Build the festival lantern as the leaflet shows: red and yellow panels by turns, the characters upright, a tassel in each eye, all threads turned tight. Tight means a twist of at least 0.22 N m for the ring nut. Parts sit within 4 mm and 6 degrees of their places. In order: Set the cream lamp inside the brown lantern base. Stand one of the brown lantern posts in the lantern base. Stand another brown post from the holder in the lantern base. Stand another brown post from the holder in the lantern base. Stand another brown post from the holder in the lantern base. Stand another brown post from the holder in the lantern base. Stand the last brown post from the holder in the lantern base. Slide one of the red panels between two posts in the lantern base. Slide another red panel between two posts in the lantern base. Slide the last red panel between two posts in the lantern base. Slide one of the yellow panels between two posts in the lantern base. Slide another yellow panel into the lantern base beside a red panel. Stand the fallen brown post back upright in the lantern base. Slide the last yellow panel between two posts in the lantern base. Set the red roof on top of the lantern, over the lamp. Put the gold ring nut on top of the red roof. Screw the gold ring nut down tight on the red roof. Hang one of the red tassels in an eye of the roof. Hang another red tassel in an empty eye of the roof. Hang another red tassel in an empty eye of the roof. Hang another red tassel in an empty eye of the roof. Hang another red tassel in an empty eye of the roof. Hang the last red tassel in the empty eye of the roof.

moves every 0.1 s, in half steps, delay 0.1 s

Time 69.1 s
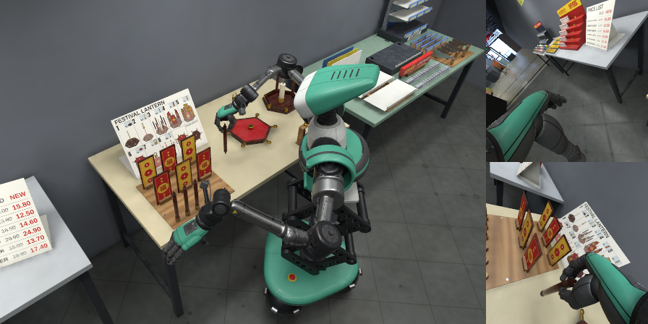C544 R488775589500600499401500512010t515534624i524558625m506560625r490541560l479540554e562734657 L466750410500600500593500536096t515512623i521394624m504394625r487393622l472396602e567737410

R531494606e606518530
R531496603500502500500e604516523
R532494604
R536498602
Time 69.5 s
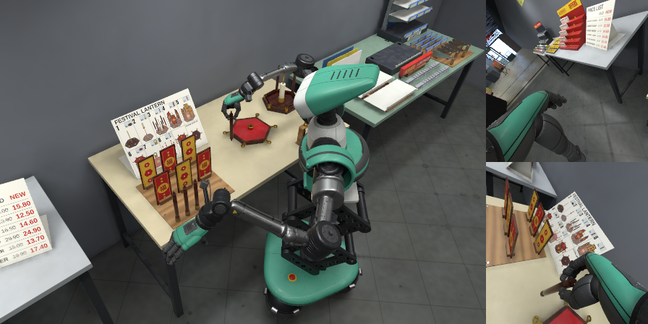C544 R495774612500600499401500513010t515534624i524558625m506560625r490541560l479540554e585737665 L466749410499600500593500536096t515512623i521394624m504394625r487393622l472396602e567737410

R538498604501502498500
R538498604t501505499i499498500r500501499
R538496604500502500500e580520489
R539496602e574520484
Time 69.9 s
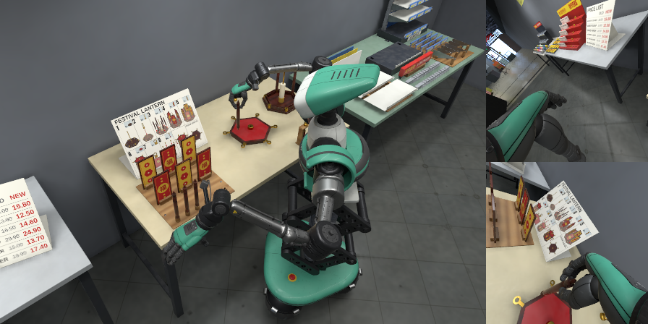C544 R502774631500600500401500514010t515534624i524558625m506560625r490541560l479540554e605740664 L466750410500600500593500536096t515512623i521394624m504394625r487393622l472396602e567737410

R540498601500502500500e562518483
R542498602e555514482
R541498603500502500500e546514483
R539496602502502501500
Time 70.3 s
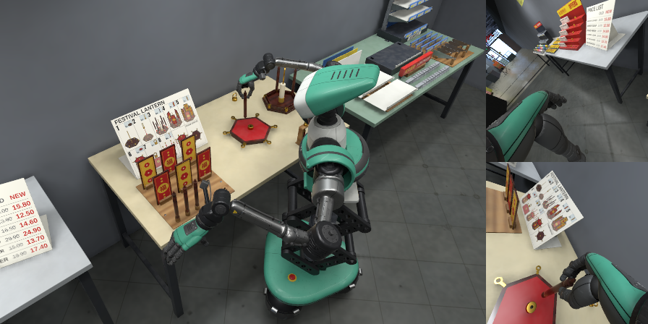C544 R513774655500600500401500515010t516534624i523559626m506560625r490542560l479540554e619744660 L466750410500600500593500536096t515512623i521394624m504394625r487393622l472396602e567737410

R541498603
R541498603
R541498603500502500500e509508495
R541498603e505510497
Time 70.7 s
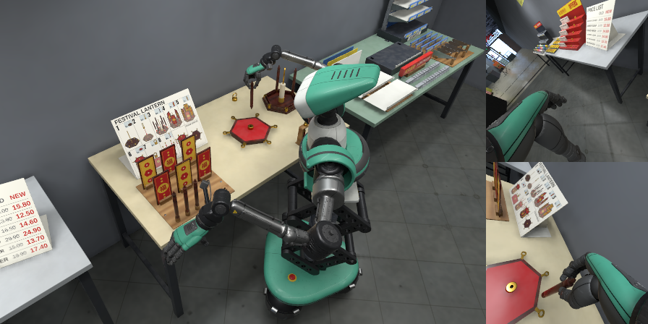C544 R521773675500600500401500516010t516534624i523559626m506560625r490542560l479540554e626745658 L466750410500600500593500536096t515512623i521394624m504394625r487393622l472396602e567737410

R541498603e497508500
R541498603503502500500
R541500603
R541502603
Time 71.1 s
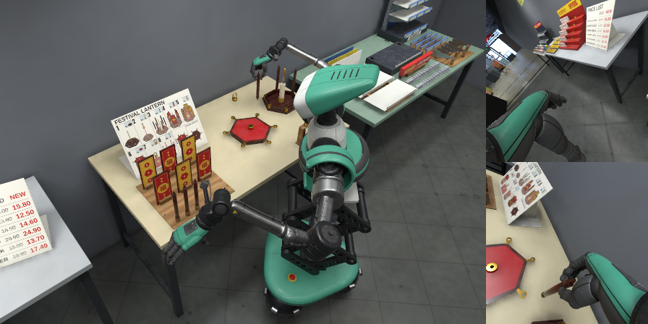C544 R531773699500600499401500517010t516534624i523559626m506560625r490542560l479540554e625747658 L466750410500600500593500536096t515512623i521394624m504394625r487393622l472396602e567737410

R541506603500502500500
R540518601
R537530592503504500500
R528542565
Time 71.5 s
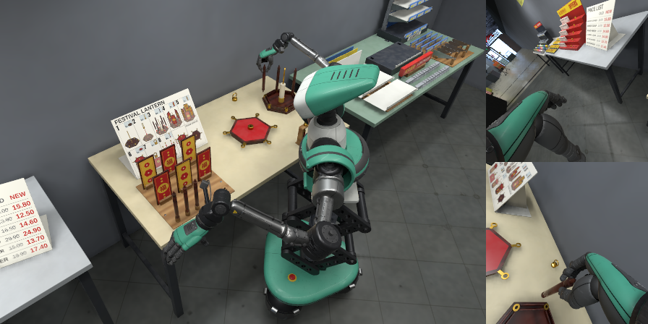C544 R540775720500600499402500518010t516534624i523559626m506560625r490542560l479540554e620745660 L466750410500600500593500536096t515512623i521394624m504394625r487393622l472396602e567737410

R516546535
R506534515
R500518503
R498508499
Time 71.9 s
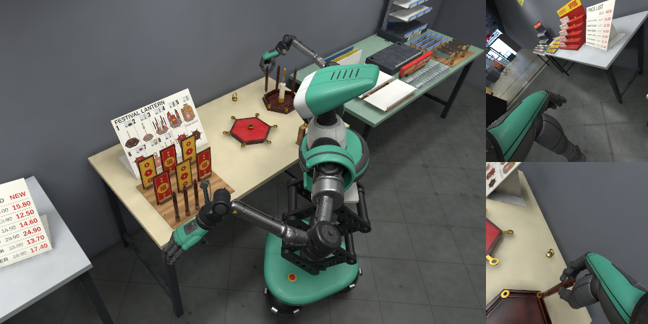C544 R544783730500600500402500519010t516534624i523559626m506560625r490542560l479540554e617745661 L466750410500600500593500536096t515512623i521394624m504394625r487393622l472396602e567737410

hold
hold
hold
hold
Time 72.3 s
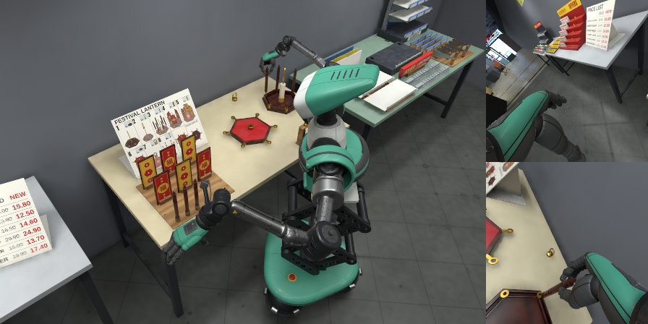C544 R544785730500600500402500519010t516534624i523559626m506560625r490542560l479540554e617745661 L466750410500600500593500536096t515512623i521394624m504394625r487393622l472396602e567737410

R498502496
R497504495
R497504495
R498502496
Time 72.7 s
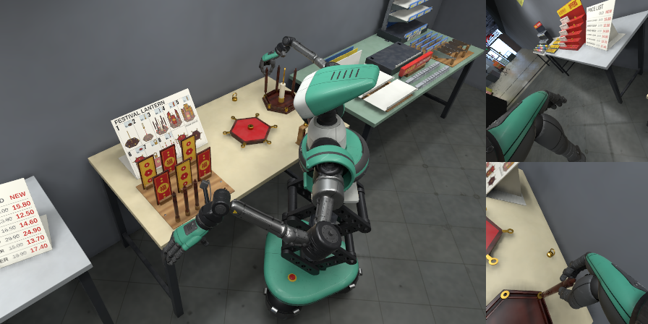C544 R543785729500600500402500519010t516534624i523559626m506560625r490542560l479540554e617745661 L466750410500600500593500536096t515512623i521394624m504394625r487393622l472396602e567737410

hold
hold
R500500500499500502500t500505499m500499500
hold
hold
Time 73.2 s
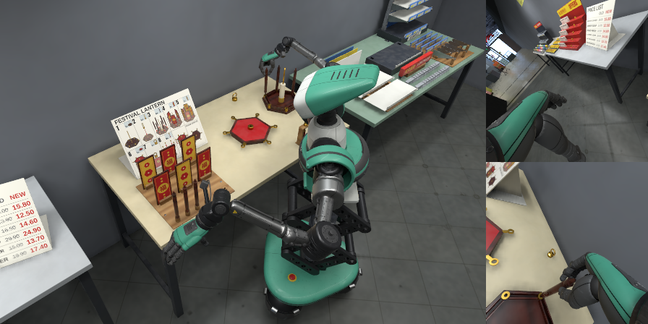C544 R543785729500600500402500519010t516534624i523559626m506561625r490542560l479540554e617745661 L466750410500600500593500536096t515512623i521394624m504394625r487393622l472396602e567737410

hold
R500504497
R501512496
R502516497
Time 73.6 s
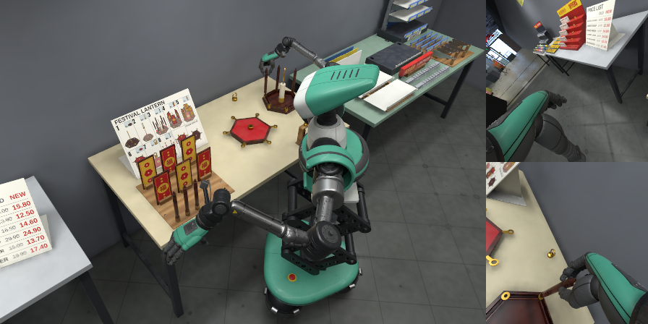C544 R543786729500600500402500519010t515535624i523559626m507561625r490542560l479540554e618745661 L466750410500600500593500536096t515512623i521394624m504394625r487393622l472396602e567737410

R501516498
R502514501e498510499 Le500498500
R502510501t500504499i500498499m499497499
R500506500
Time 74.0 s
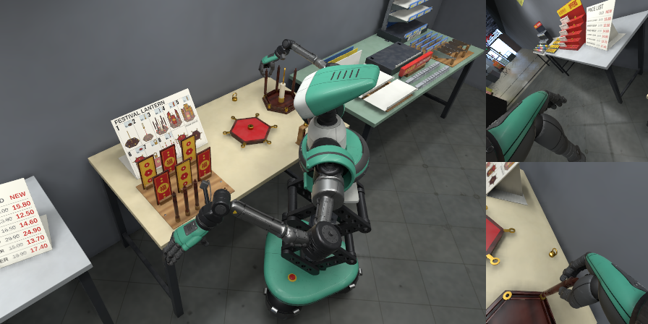C544 R543789728500600500402500519010t515535624i523558626m507561626r490542560l479540554e618746661 L466750410500600500593500536096t515512623i521394624m504394625r487393622l472396602e567737410

R500504500
hold
hold
R500498500
